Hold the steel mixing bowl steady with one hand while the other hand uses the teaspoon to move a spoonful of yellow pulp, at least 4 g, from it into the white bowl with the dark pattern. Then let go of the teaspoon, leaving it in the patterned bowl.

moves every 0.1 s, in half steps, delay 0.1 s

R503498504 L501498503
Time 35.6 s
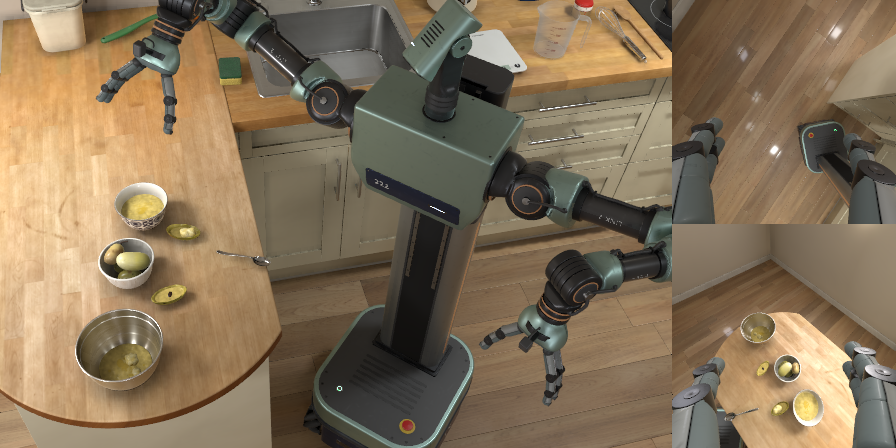C549 R411752546463574444411489545126t500425646i512574647m488574647e449757640 L595808442480597483429497570126t500575645i512426647m488426647e676768486

R503494504e500496500 L501494503e500496500
R501484503e500484500 L501484503e501492498
R502468501e500470500 L502470501e501476498
R502454501e504452502 L504454502e501448503
R501444503e513434506 L502444501e498418513
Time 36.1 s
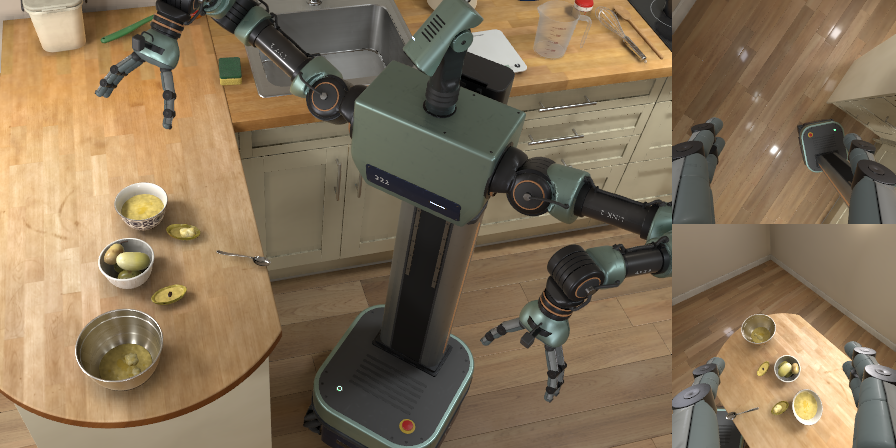C549 R411748546463574444411490545126t500425646i512574647m488574647e449754640 L595804442480597483429497570126t500575645i512426647m488426647e676764486

R501442503e517430506 L501444503e498412514
R503448504e510440502 L501448503e498432508
R502454501e500456500 L501454503e500456500
R502456501e496462498 L502456501e501462498
R502454501e500456500 L500454500e499454502
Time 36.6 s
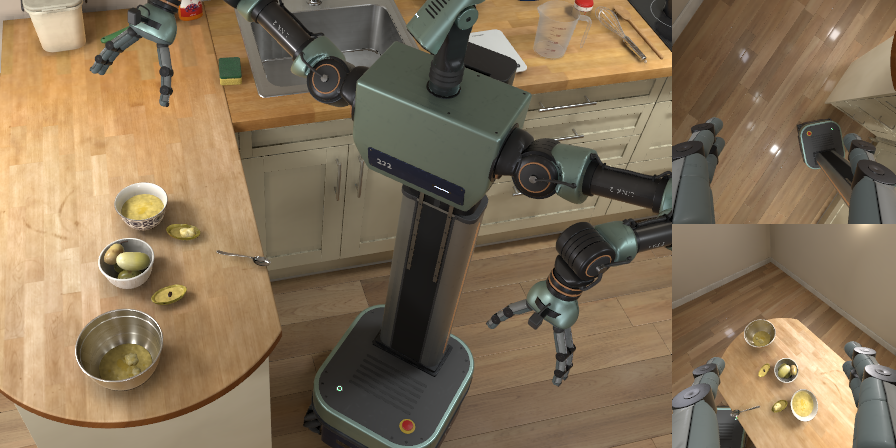C549 R411734546463574444411490545126t500425646i512574647m488574647e451737641 L595790442480597483429497570126t500575645i512426647m488426647e676746488

R502456501e498460499 L502456501e500458500
R501456503e500458500 L503456504e500458500
R503458504e495466497 L501458503e502470496
R503470504e477490492 L501470503e501506483
R502486501e481504493 L501486503
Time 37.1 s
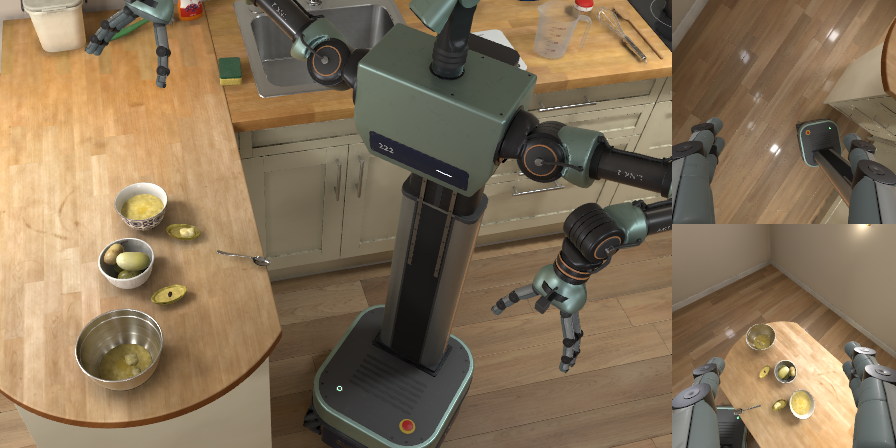C549 R412723546463574444411489545126t500425646i512574647m488574647e451727641 L595779442480597483429497570126t500575645i512426647m488426647e676735488

R500496500
hold
hold
hold
hold
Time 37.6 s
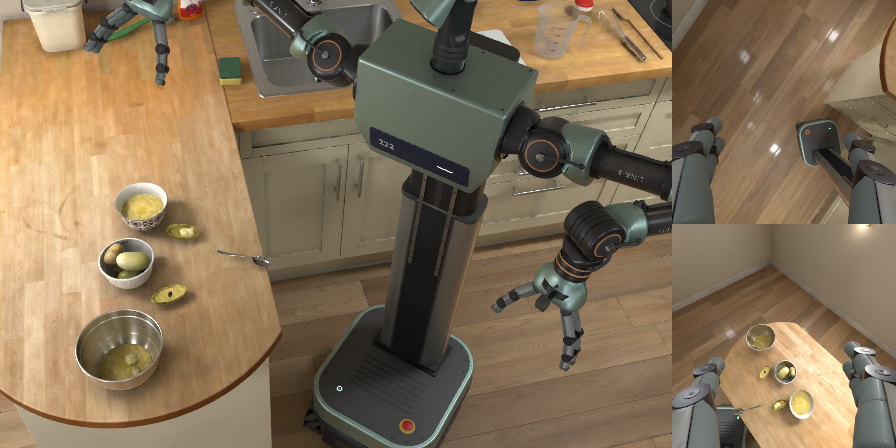C549 R411722545463574444411490545126t500425646i512574647m488574647e449727640 L595778442480597483429497570126t500575645i512426647m488426647e676737486

L502498501
L499498497499500502500
L498498495500500504500
L494498493501500507500
L494500490502498510500e497528488
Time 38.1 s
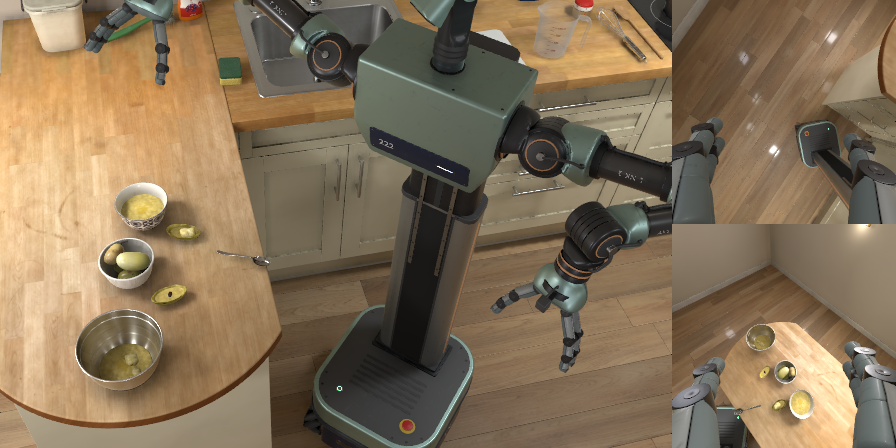C549 R411722546463574444411490545126t500425646i512574647m488574647e449727640 L594778441478596484429496570126t500575645i512426647m488426647e676738486

L492500485503498512500e497534488
L488498483502498514500e495540487
L487500481504498515500e493544486
L483502479505498518500e488548483
L481504475504498520500e484552482
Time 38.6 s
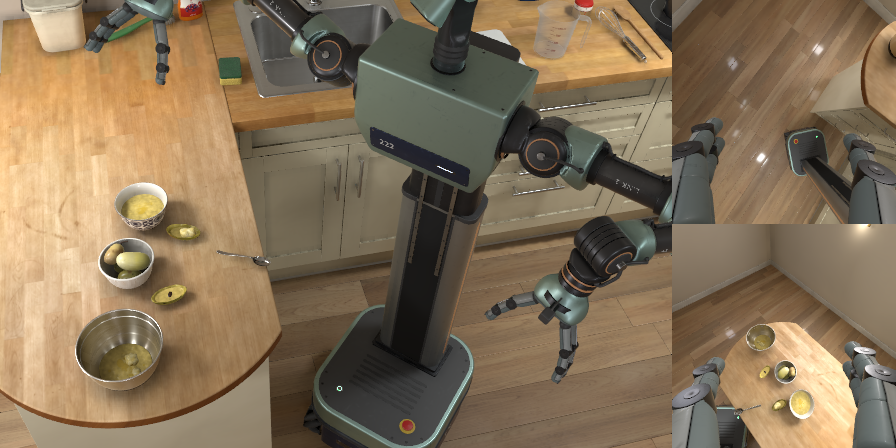C549 R411722546463574444411490545126t500425646i512574647m488574647e449727640 L590779436467593486429485568126t500575645i512426647m488426647e675748483

L477504474506498520500e484562482
L475506473507498523500e474564479
L473510472507498523500
L472512471509498524500
L466514473510498525500
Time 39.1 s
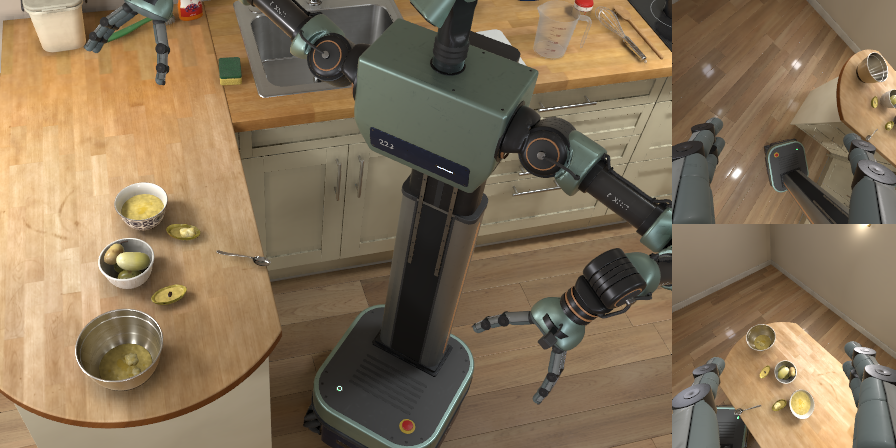C549 R411722545463574444411490545126t500425646i512574647m488574647e449727640 L583781429449585491432466566126t500575645i512426647m488426647e671763478

L460518472512498526500
L456522475515498525500
L451524477515500525500
L445526481515502525500
L441528485517502526500
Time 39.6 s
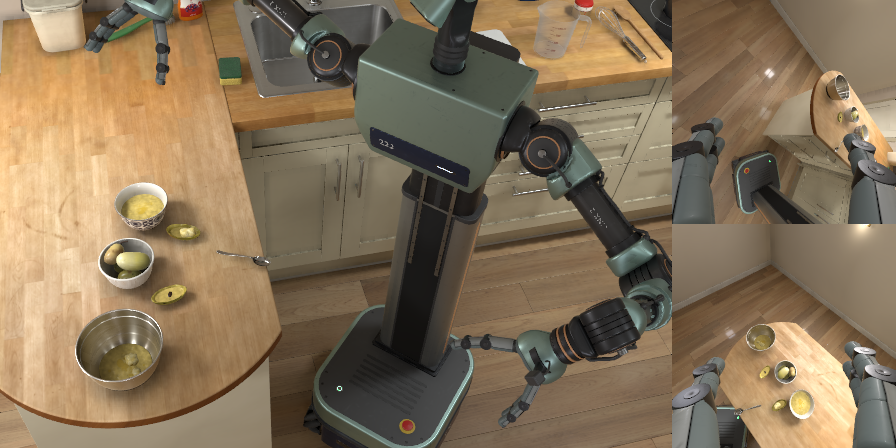C549 R411722545463574444411490545126t500425646i512574647m488574647e449727640 L571786421430572501443443559126t500575645i512426647m488426647e657783473

L434528491517502526500
L427530494518504524500
L422530501520506523500
L418532505521506521500
L416534509520506518500
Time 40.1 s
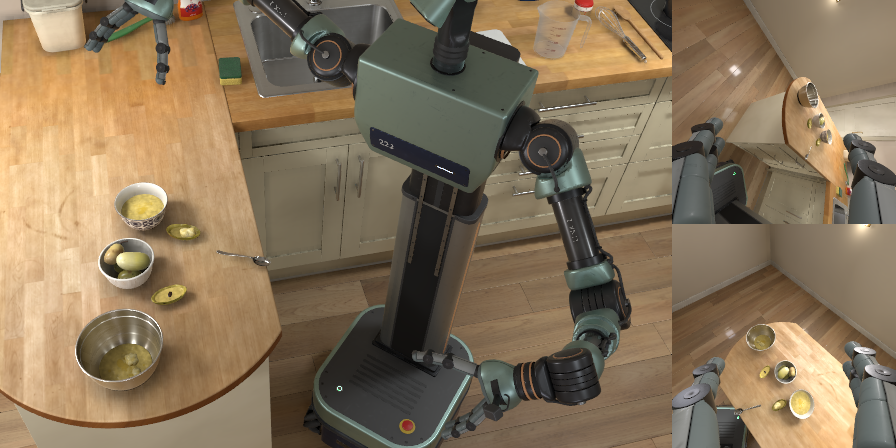C549 R411722546463574444411489545126t500425646i512574647m488574647e449727640 L551794420417553516460423549126t500575645i512426647m488426647e636800472

L412540509518506517500
L411548511518506513500
L411556515518506509500
L410560522516506503500
L409566530517508501500
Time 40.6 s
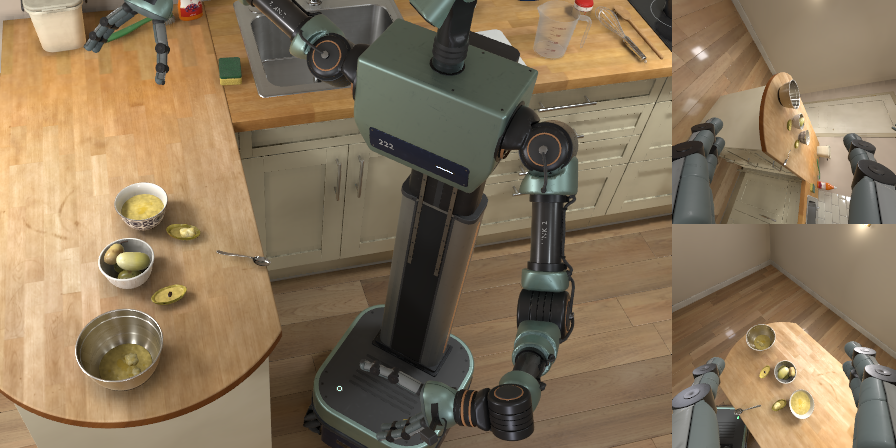C549 R411722546463574444411490545126t500425646i512574647m488574647e449727640 L527807423413539529473411536126t500575645i512426647m488426647e612809474

L411564538515510501500
L416564547514510498500
L418562556513512495500
L424554562511514496500
L429550566509514495500
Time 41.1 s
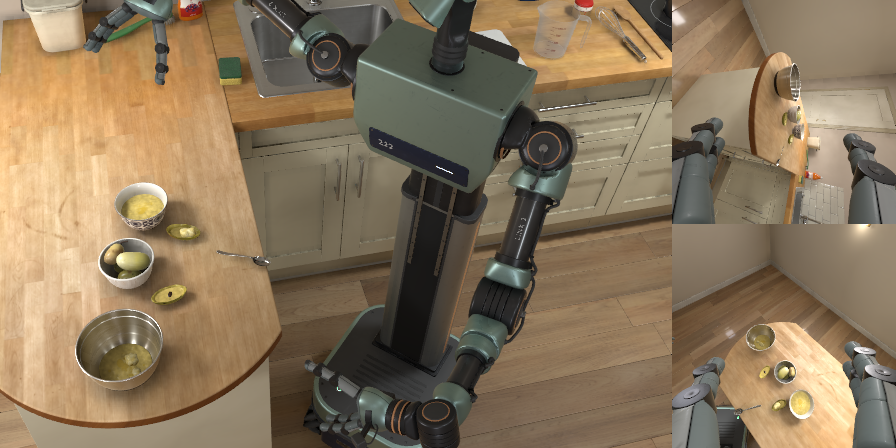C549 R411722546463574444411490545126t500425646i512574647m488574647e449727640 L503825435417535544475407526126t500575645i512426647m488426647e591811479

L438542566507514494500
L445534565507514494500
L453528562506514496500
L463524555506512496500
L472516546504510497500
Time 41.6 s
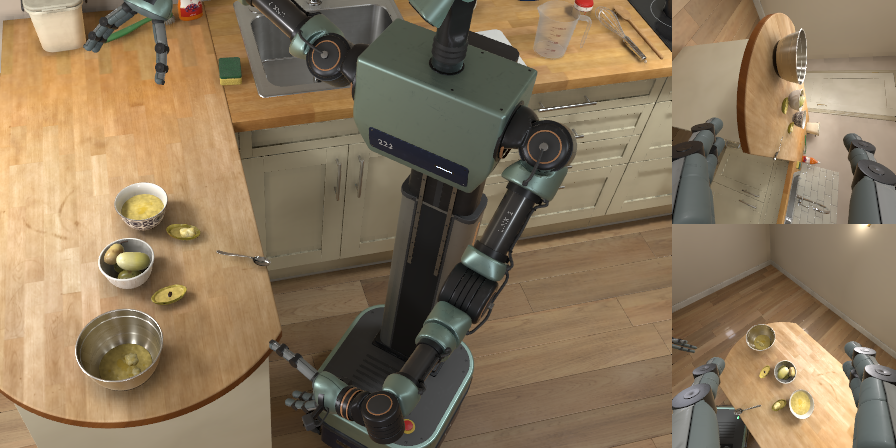C549 R411722546463574444411490545126t500425646i512574647m488574647e449727640 L487835453425534557474406523126t500575645i512426647m488426647e577809485

L479512539503508499500
L487506527503506499500
L494504517
hold
hold
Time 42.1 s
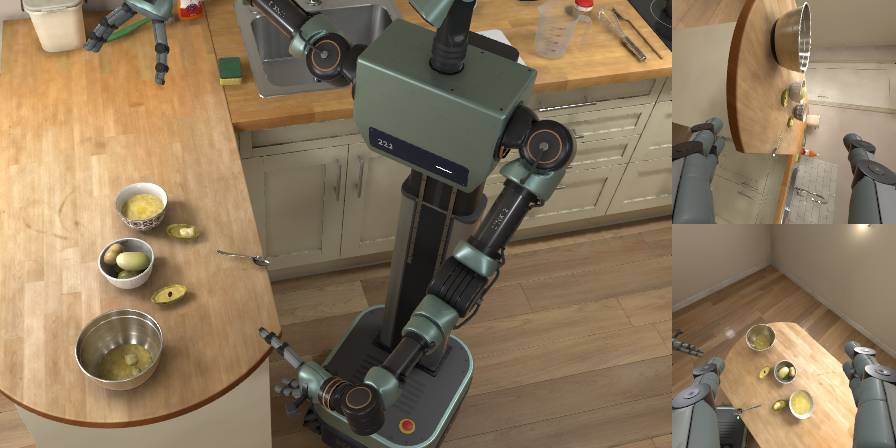C549 R411722546463574444411490545126t500425646i512574647m488574647e449727640 L482838460429534561474406522126t500575645i512426647m488426647e572808488

hold
hold
hold
L504496502
L506494501
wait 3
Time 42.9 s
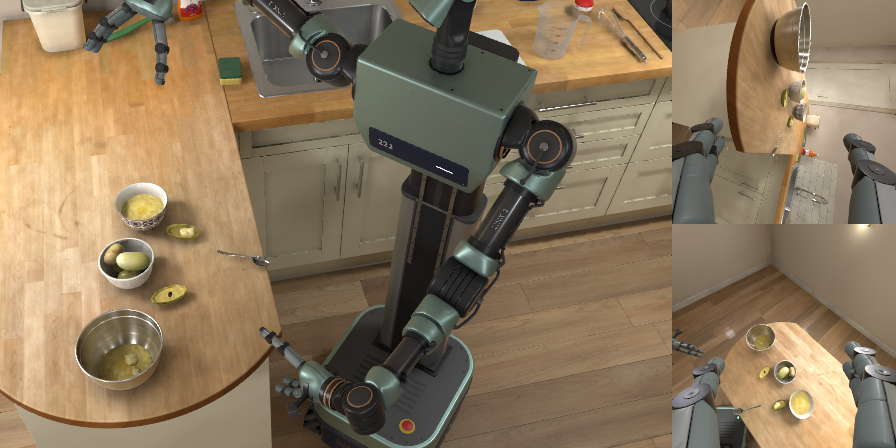C549 R411722546463574444411490545126t500425646i512574647m488574647e449727640 L483838460429534561474406522126t500575645i512426647m488426647e572808488

hold
R505498498498500499500
R508498493494500495500
R510498483489498490500
R514496476484496486500
R517496468480496482500
R521492461476496475500
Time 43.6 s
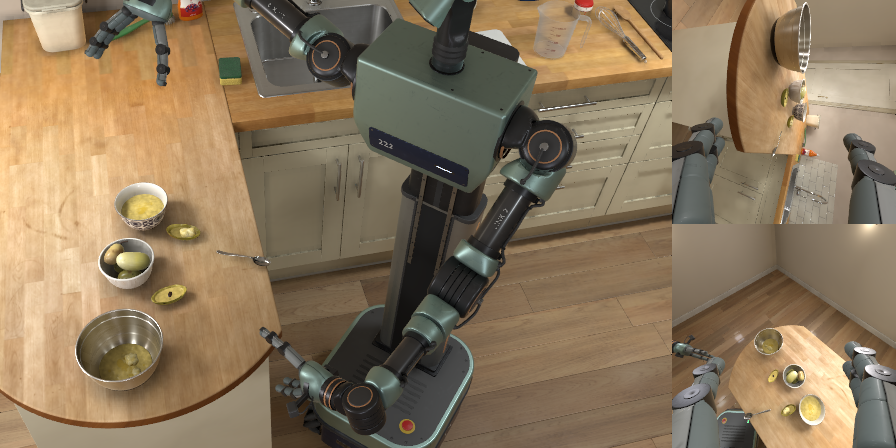C549 R413722542468572438410499544126t500425646i512574647m488574647e447729639 L483838460429534561474406522126t500575645i512426647m488426647e572808488

R523490456472496471500
R525484452468496465500
R527478447464496459500
R527470447463496452500
R529462447460496444500
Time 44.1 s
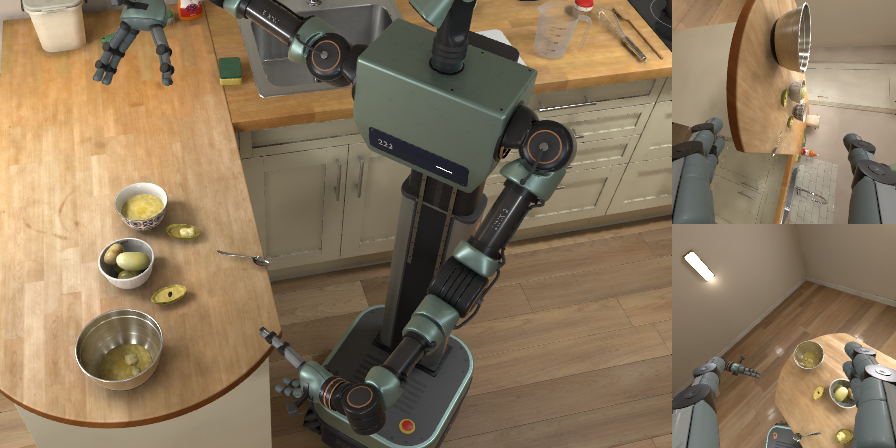C549 R418719529490559420414536537126t500425646i512574647m488574647e443735635 L483838460429534561474406522126t500575645i512426647m488426647e572808488

R526454450458496438500 L504498502
R521446450455494430500e470556461
R512440457455494421500e470560457
R500436462457492413500e473558459
R490438469458488405500e478556458
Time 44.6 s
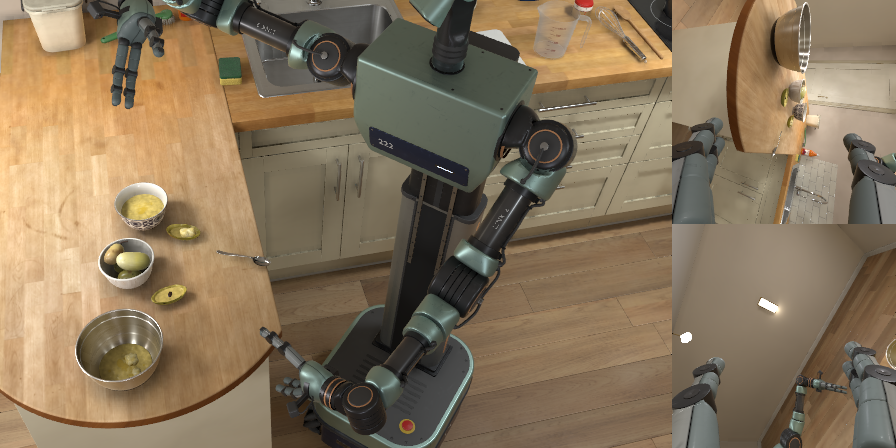C549 R424706515520521404453588509126t500425646i512574647m488574647e437745627 L483838460429534561474406522126t500575645i512426647m488426647e572808488

R486448473465484406500e481560456
R487468476471478407500e484564455
R491492476477472412500
R501512474483464415500
R512528475488460423500
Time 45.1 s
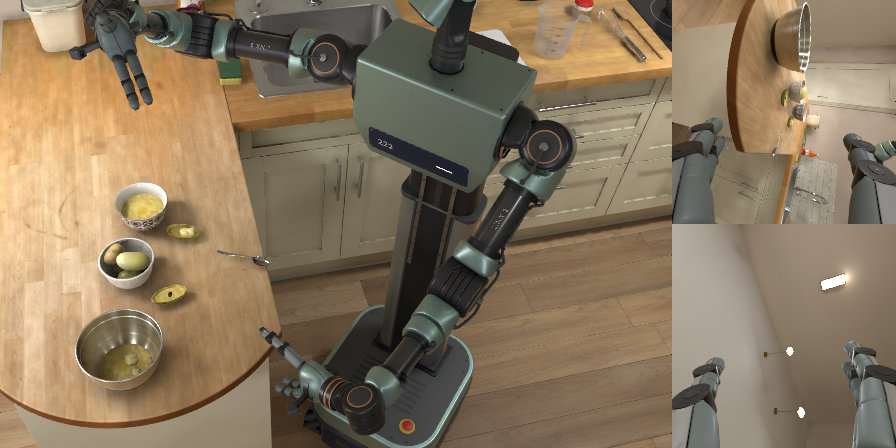C549 R420694508531469410538591482126t500425646i512574647m488574647e432760617 L483838460429534561474406522126t500575645i512426647m488426647e572808488

R516538476490460427500
R511548476492460423500
R495556473499466418500
R472566467509480416500
R454576461521496419500
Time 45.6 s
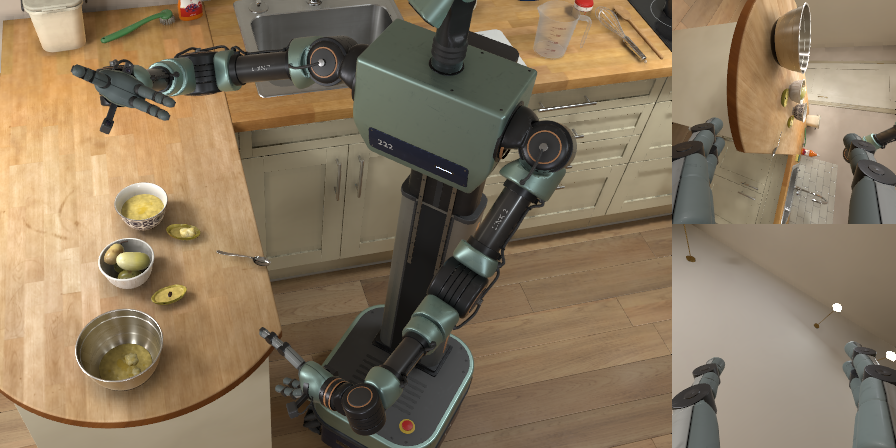C549 R420705500525440424592539500126t500425646i512574647m488574647e434778608 L483838460429534561474406522126t500575645i512426647m488426647e572808488

R451580464527508433500
R453588469533512440500
R458596476536514446500
R464606483538516447500
R469618490540518448500
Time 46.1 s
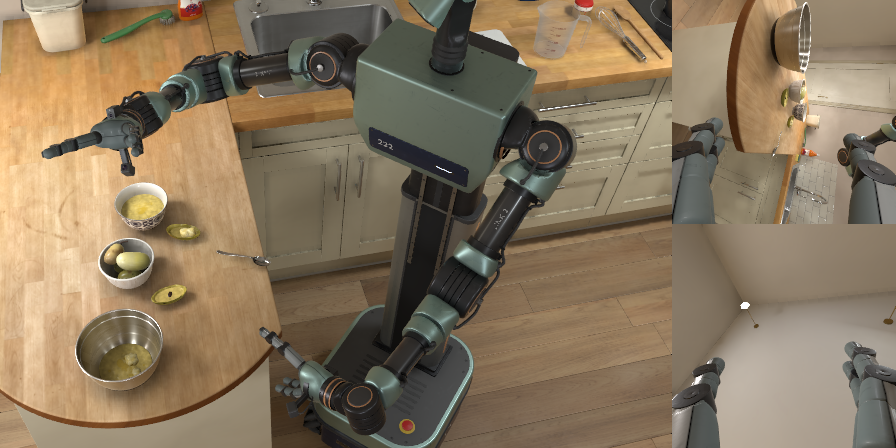C549 R405728490486456411597476496126t500425646i512574647m488574647e437783612 L483838460429534561474406522126t500575645i512426647m488426647e572808488

R478628501540518448500
R487634509542520449500
R497634521543520452500
R507638532545520452500
R515636543546522455500
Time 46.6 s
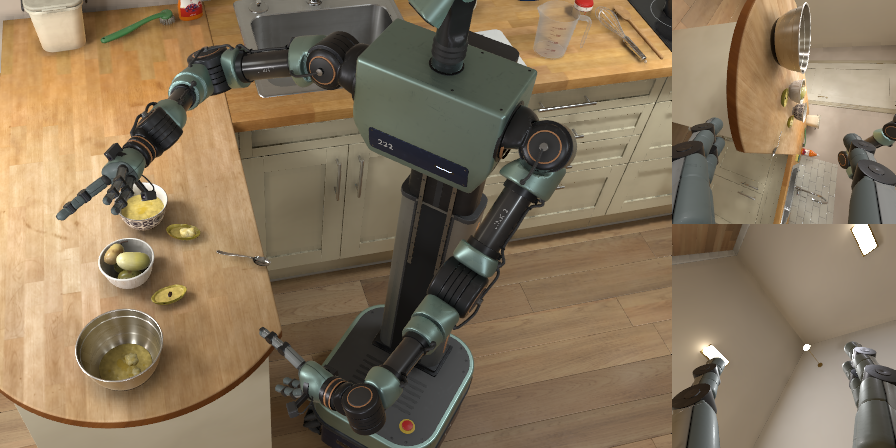C549 R399764489460504409573441465126t500425646i512574647m488574647e439781618 L483838460429534561474406522126t500575645i512426647m488426647e572808488

R518628551544522459500
R517618559543524461500
R510606562538526462500
R498586556530530465500
R483564545519534469500
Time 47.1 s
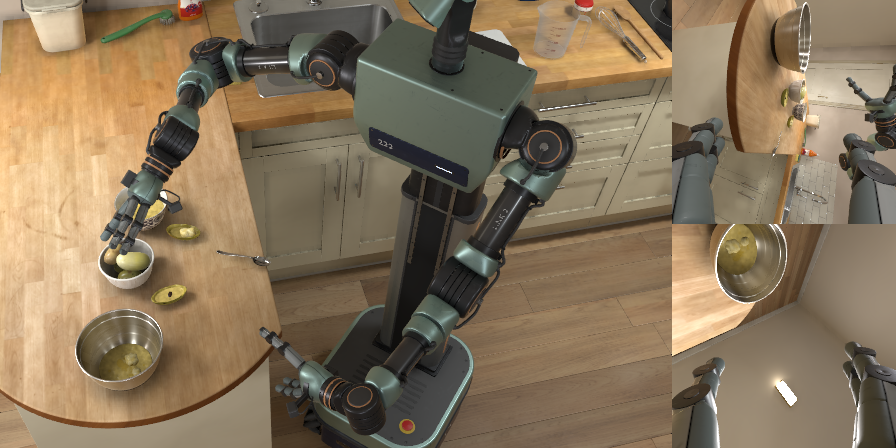C549 R401800503453553429538440430126t500425646i512574647m488574647e440780622 L483838460429534561474406522126t500575645i512426647m488426647e572808488

R475544524509534471500
R478534509504532473500
R486530498501526474500
R494528493502522477500
R503528488502520477500
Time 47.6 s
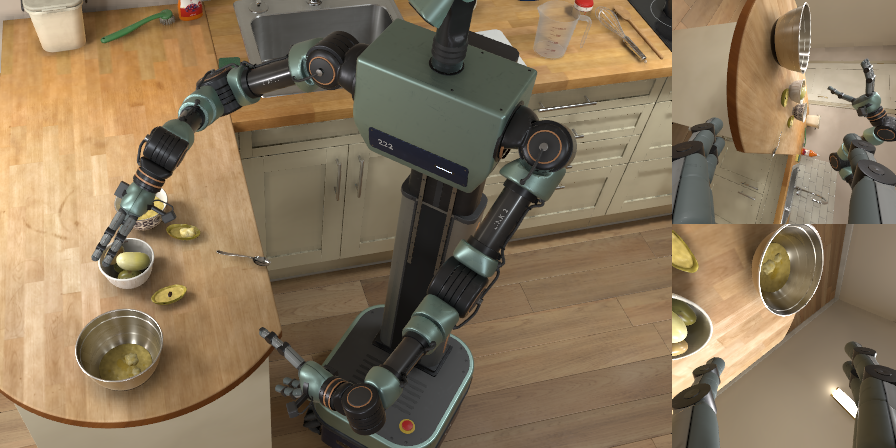C549 R396814509453572449499442419126t500425646i512574647m488574647e444795612 L483838460429534561474406522126t500575645i512426647m488426647e572808488

R512526484502516477500
R518526480502514477500
R524522478504510478500
R526518477503508479500
R528516478502506481500
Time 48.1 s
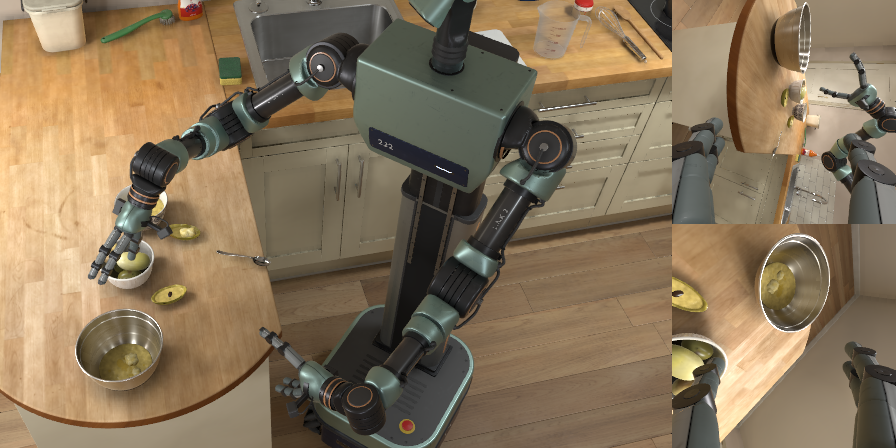C549 R399822504463582457475447419126t500425646i512574647m488574647e449806596 L483838460429534561474406522126t500575645i512426647m488426647e572808488

R530514479503504484500
R528508478503504484500
R527506480502502486500
R526504482502502487500
R523504484502500490500
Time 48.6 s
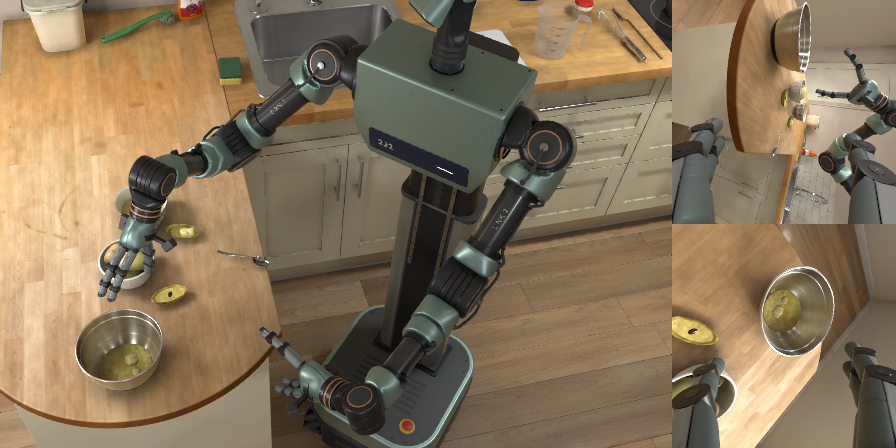C549 R406826498475588460464454419126t500425646i512574647m488574647e453810584 L483838460429534561474406522126t500575645i512426647m488426647e572808488

R519502489502500492500
R515500492503500495500
R512498494502500496500
R508498497
hold
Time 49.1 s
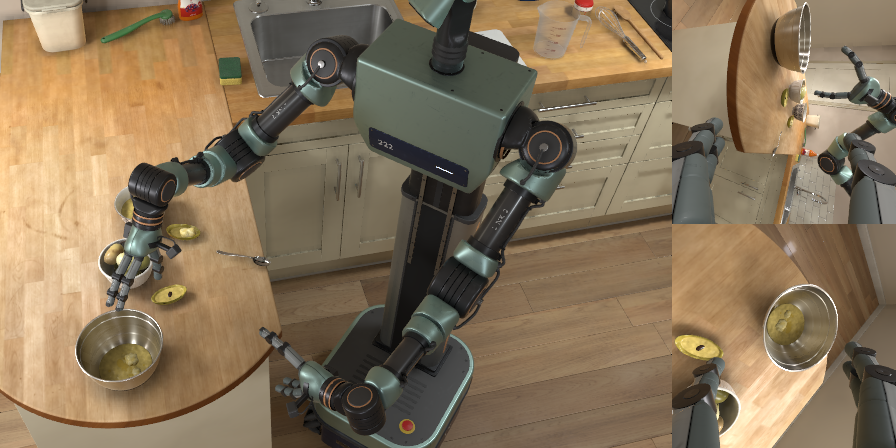C549 R410827495481591462461458418126t500425646i512574647m488574647e455811579 L483838460429534561474406522126t500575645i512426647m488426647e572808488

hold
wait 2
R504496502
R505494503
hold
hold
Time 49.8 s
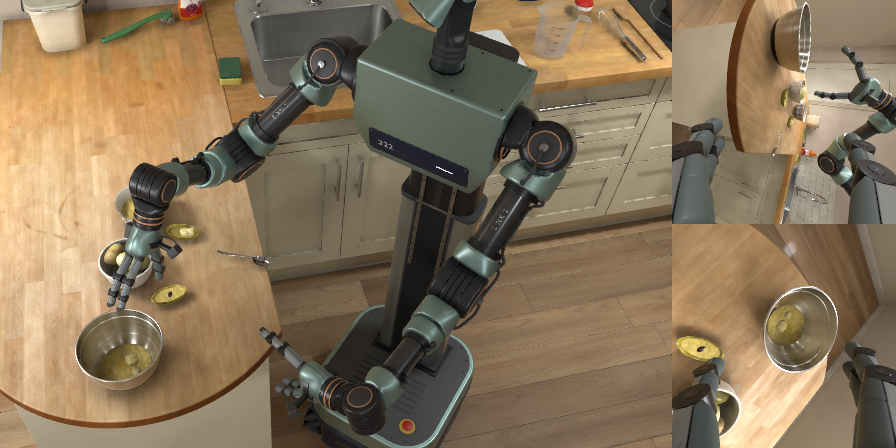C549 R411826495482591462461458418126t500425646i512574647m488574647e456811579 L483838460429534561474406522126t500575645i512426647m488426647e572808488

hold
R502508505495498502500t500507500i500494500m500494500
R500518509489494504500t500512500i500488500m500488500
R499534517481490507500t500511500i500489500m500489500
R497548521473486510500t500509499i500490499m500490499
R498556523471484511500t500507500i500489500m500489500
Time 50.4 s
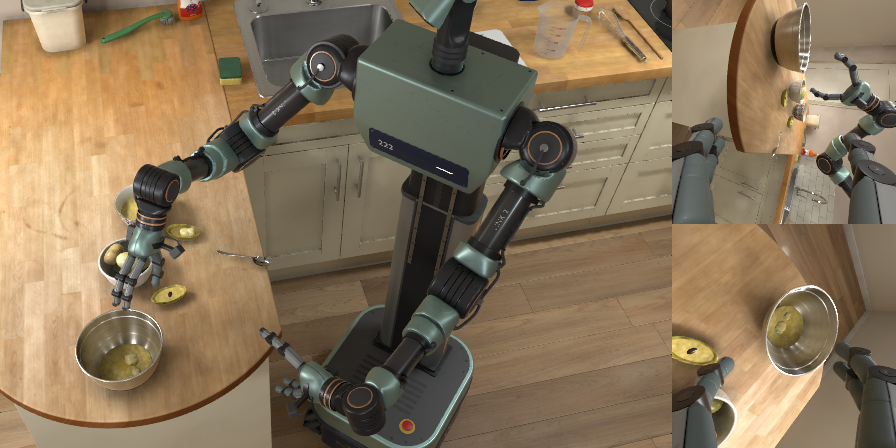C549 R410832496481586452467449421108t500437646i512562647m488562647e455812587 L483838460429534561474406522126t500575645i512426647m488426647e572808488

R497556521471484511500t500506500i500489500m500489500
R498554510476486509500t500506500i500488500m500488500
R495548496483492508500t500506500i500489500m500489500
R496542480489496504500t500507500i500489500m500489500
R497538474t500508500i500488500m500488500
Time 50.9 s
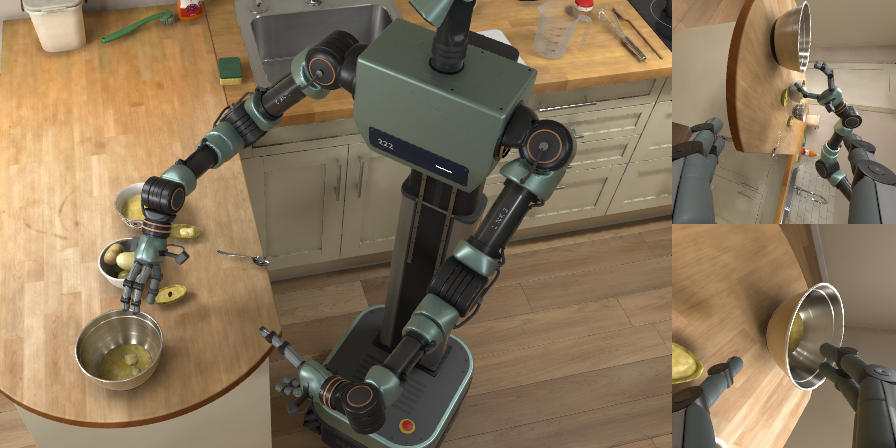C549 R408847498481572434480431430082t500447646i512545647m488545647e458811607 L483838460429534561474406522126t500575645i512426647m488426647e572808488

R497526479t500509500i500489500m500489500
R500514487t500509500i500495500m500495500
Rt500509500i500496500m500496500
R502498501t500509500i500498500m500498500
Rt500503499i500495499m500495499
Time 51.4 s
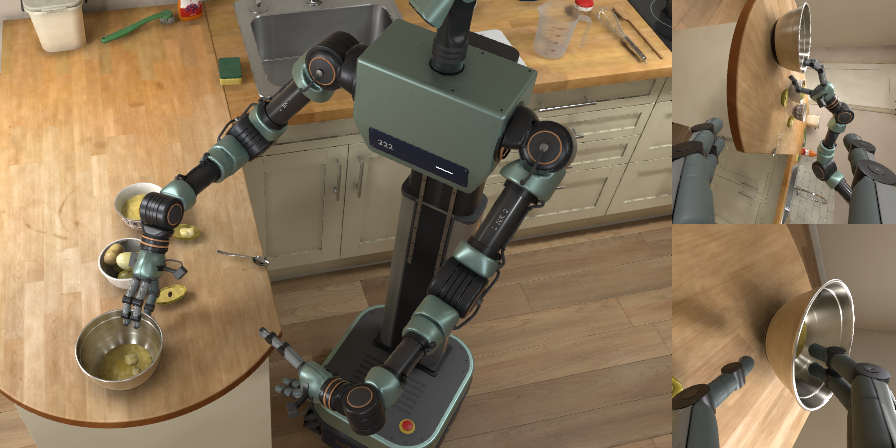C549 R407852494481572433480430431057t500460646i512534647m488534647e461816601 L483838460429534561474406522126t500575645i512426647m488426647e572808488

Rt500514497i500488497m500488497
Rt500505500i500496500m500496500
Rt500504501i500496501m500496501
Rt500503501i500498501m500498501
Rt500504500i500496500m500496500
Rt500505500i500495500m500495500
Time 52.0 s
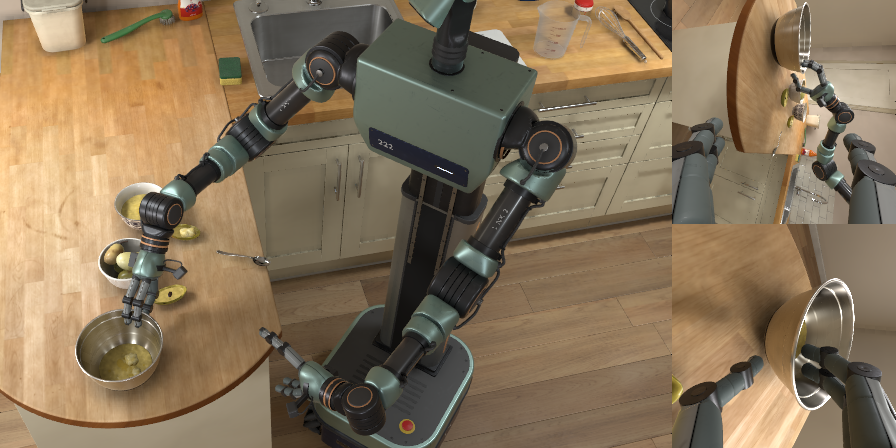C549 R407852494481572433480430431040t500469646i512526646m488526646e461816601 L483838460429534561474406522126t500575645i512426647m488426647e572808488

Rt500505500i500495500m500495500
Rt500505500i500496500m500496500
Rt500505500i500495500m500495500
Rt500505500i500496500m500496500
Rt500505500i500496500m500496500
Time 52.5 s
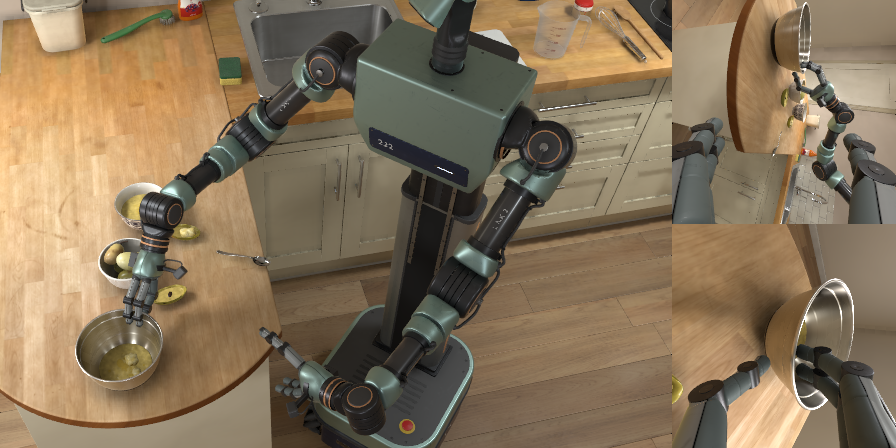C549 R407852494481572433480430431026t500477645i512520646m488520646e461816601 L483838460429534561474406522126t500575645i512426647m488426647e572808488

Rt500505500i500495500m500495500
Rt500505500
Rt500505500i500495500m500495500
Rt500505500i500495500m500495500
Rt500505500i500495500m500495500
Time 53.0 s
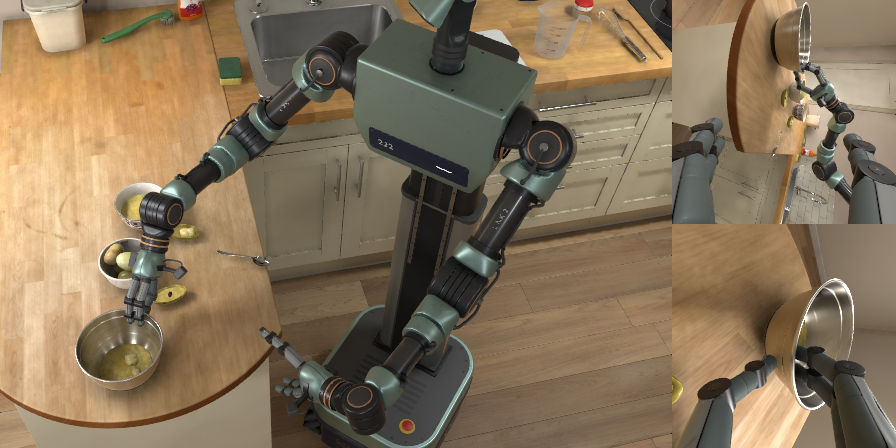C549 R407852494481572433480430431012t500485645i512513646m488513646e461816601 L483838460429534561474406522126t500575645i512426647m488426647e572808488

Rt500505500i500495500m500495500
Rt500500499i500495500m500495500
Rt500499500i500499500m500495500
Rt500513494i500491496m500492496
Rt500526487i500482491m500484491
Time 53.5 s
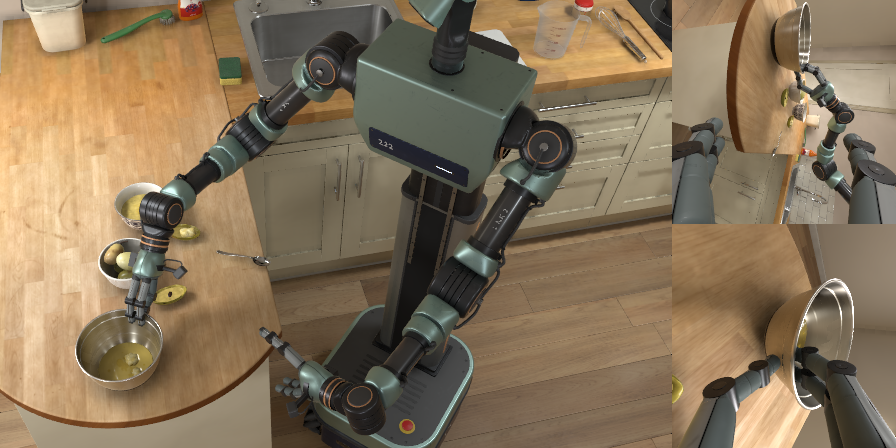C549 R407852494481572433480430431004t500487645i512509647m488507647e461816601 L483838460429534561474406522126t500575645i512426647m488426647e572808488

Rt500533479i500475486m500477486
Ri500475486
Rt500529481i500474485m500475486
Rm500475485
hold
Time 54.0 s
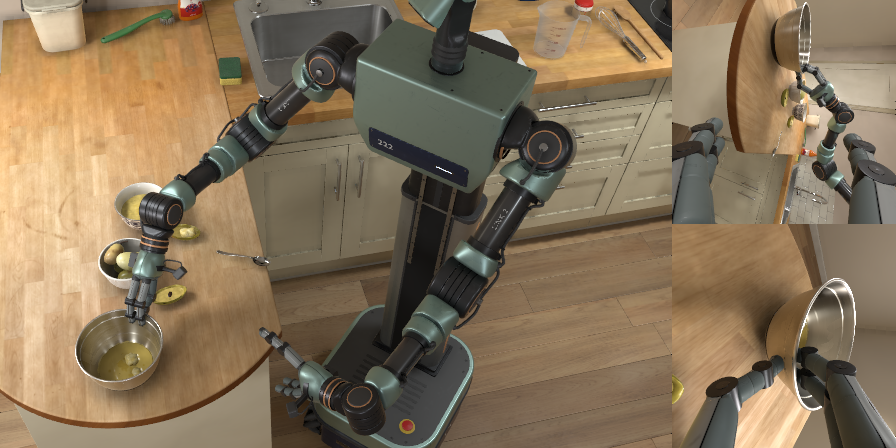C549 R407853494481572433480431431000t500492644i512507646m488507646e461816600 L483838460429534561474406522126t500575645i512426647m488426647e572808488

hold
hold
hold
R502494501
hold
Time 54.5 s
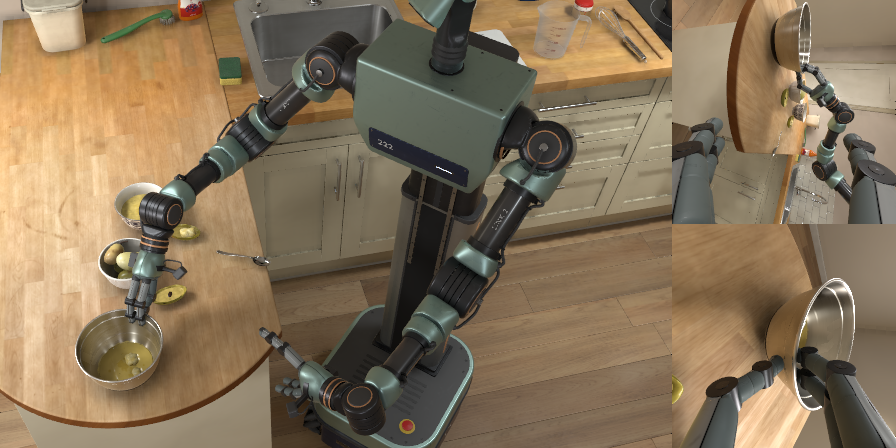C549 R407852494481572433480431431000t500492644i512507646m488507646e461816600 L483838460429534561474406522126t500575645i512426647m488426647e572808488

R504494502
hold
hold
R504488502 Lt500496500i500504500m500504500
R506478501 Lt500488500i500512500m500512500
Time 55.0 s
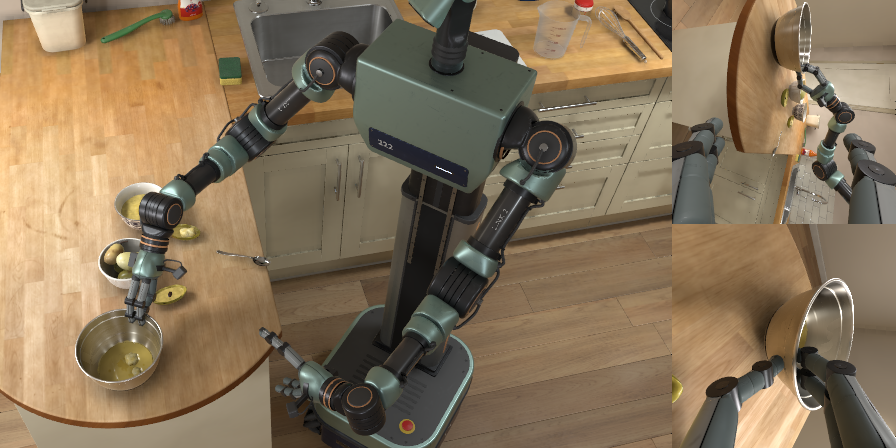C549 R407852494481572433480431431000t500492644i512507646m488507646e461815600 L483838460429534561474406522126t500575645i512426647m488426647e572808488

R518466504 Lt500488500i500512500m500512500
R532460506t500528483 Lt500490500i500511500m500511500
R557462511 Lt500493500i500511500m500511500
R578472513 Lt500495500i500511500m500511500
R592484515 Lt500495500i500511500m500511500
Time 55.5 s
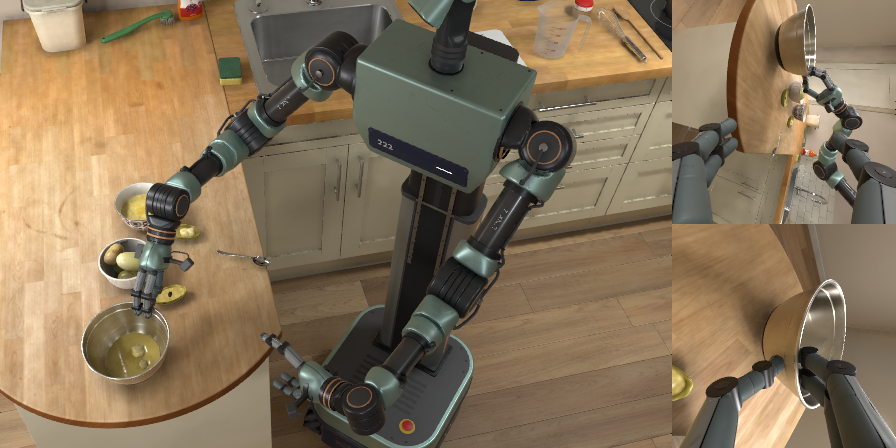C549 R413845495481572434480431431000t500492644i512508647m488507646e461815604 L482838460429534561474406522101t500560646i512442647m488442647e572808488

R594492516 Lt500494500i500511500m500511500
R596496517 L501498503498500499500t500492500i500511500m500511500
R594496516 L495500502496500498500t500492500i500511500m500511500
R594500516i500473484m500474484 L487504505495500496500t500491500i500511500m500511500
R592504515 L484508506494500493500t500491500i500505500m500505500
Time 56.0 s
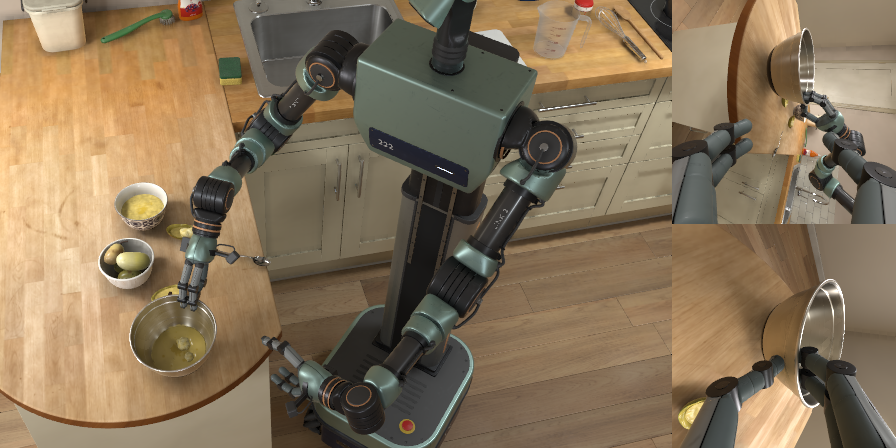C549 R437844499481572434480431431000t500492644i512508647m488507646e473820611 L482838460429535561473406523074t500550646i512459647m488459647e571808488

R577514514 L481508508493500492500t500491500i500505500m500505500
R561524511 L479510508493500492500t500491500
R537528506 L477510507493500492500t500498499i500503499m500503499
R516526503 L480508506492500494500t500487497i500512497m500512497
R505520503497498501500t500527484i500473483m500473483 L485506504494500495500t500497500i500502500m500502500
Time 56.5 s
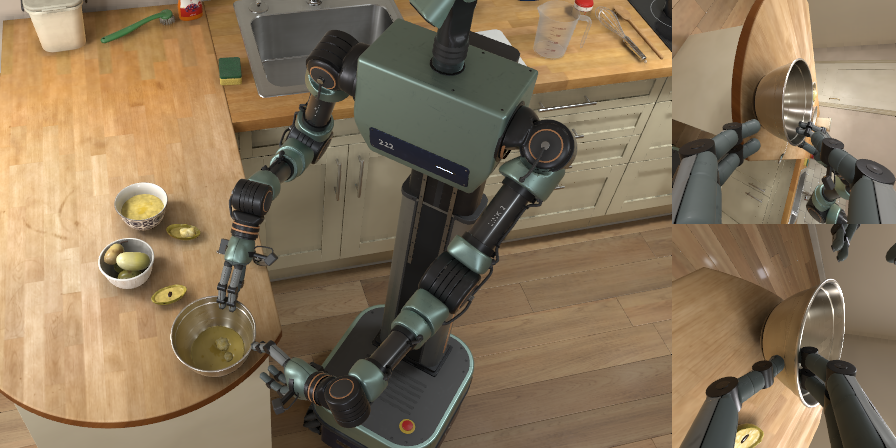C549 R455849502481572433480431431000t500492644i512508647m488507646e496827612 L476841462432543559467410528054t500538646i512467647m488467647e566804488

R502510501 L491502505t500486498i500508499m500508499
Lt500502501i500495501m500495501
Li500495501m500495501
L504498500
hold
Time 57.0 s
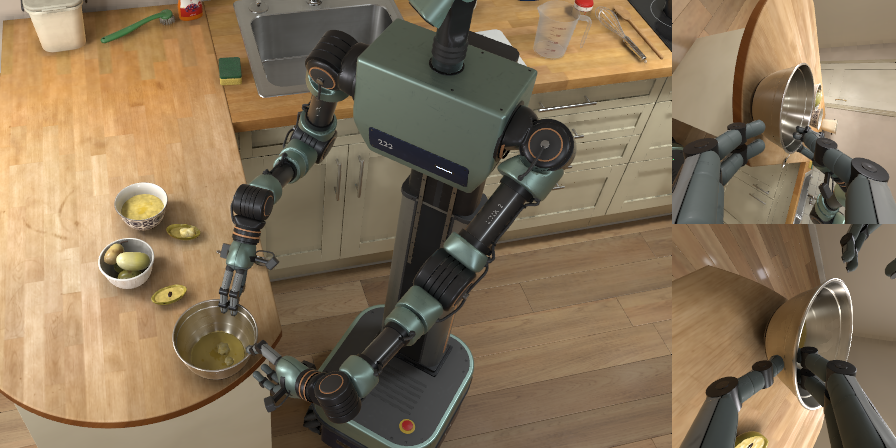C549 R455852502481572433481430431000t500492644i512507646m488507646e498827613 L473842462433547558465412531044t500532645i512470646m488470646e564802488

hold
hold
hold
R504498502
hold
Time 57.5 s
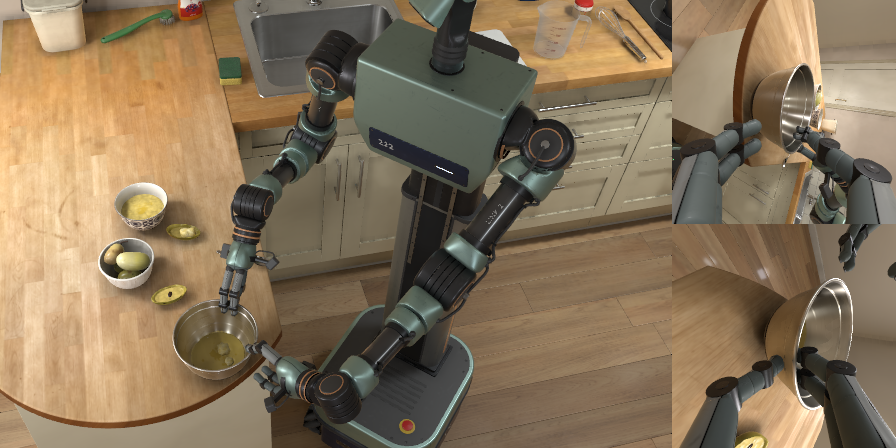C549 R455852502482572433481430431000t500492644i512507646m488507646e497827613 L473843462433547558465412531049t500534645i512467647m488467647e564802488

hold
R502498501
hold
hold
R502498501t500520489i500474484m500475484
